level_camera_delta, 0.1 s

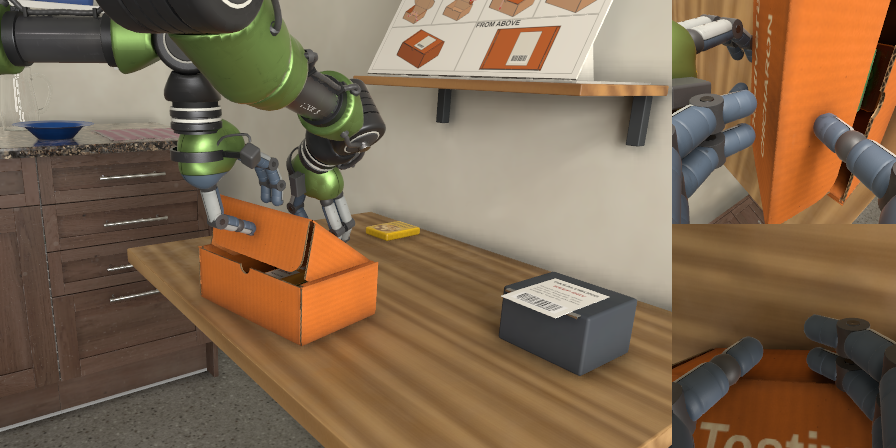R -17 253 850, 8 94 34, 76 17 -63, 26, tips 0 -22 145, 12 21 146, -12 22 147. L -100 184 744, 45 74 49, -51 67 -54, 36, tips 0 27 146, 12 -25 146, -12 -25 146. Base. Camera 1135, 1 26 97, 100 -3 0

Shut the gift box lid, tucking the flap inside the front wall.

R500501500500500500500i500499500m500500500 L501508501518500483499t500500500i500499500m500500500 B500500500
